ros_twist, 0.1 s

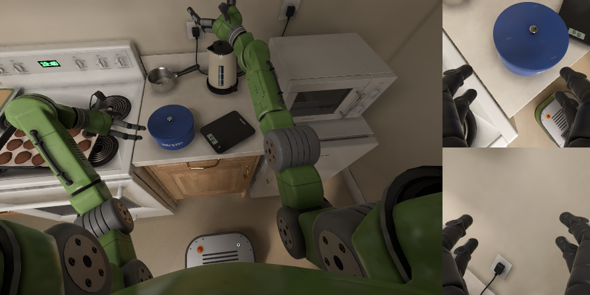R 804 -38 445, 83 47 29, 29 -82 50, 112, tips 18 -64 146, 18 64 147, -18 64 147, -18 -64 147. L 536 288 179, 43 -42 -80, -63 -77 6, 112, tips 18 64 147, 18 -64 147, -18 -64 147, -18 64 147. Camera 102 -6 691, 51 -5 -86, -10 -99 0

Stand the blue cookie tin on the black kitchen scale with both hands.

right_twist: {linear: {x: -0.144, y: 0.176, z: -0.253}, angular: {x: -0.40, y: 0.76, z: 0.85}}
right_gripper: {position: 0.112}
right_thumb: {thumb_x: 0.000, thumb_y: 0.000, thumb_z: 0.000}
right_index: {index_x: 0.000, index_y: 0.000, index_z: 0.000}
right_middle: {middle_x: 0.000, middle_y: 0.000, middle_z: 0.000}
right_ring: {ring_x: 0.000, ring_y: 0.000, ring_z: 0.000}
left_twist: {linear: {x: -0.001, y: -0.021, z: -0.022}, angular: {x: -0.09, y: -0.20, z: -0.16}}
left_gripper: {position: 0.112}
left_thumb: {thumb_x: 0.000, thumb_y: 0.000, thumb_z: 0.000}
left_index: {index_x: 0.000, index_y: 0.000, index_z: 0.000}
left_middle: {middle_x: 0.000, middle_y: 0.000, middle_z: 0.000}
left_ring: {ring_x: 0.000, ring_y: 0.000, ring_z: 0.000}
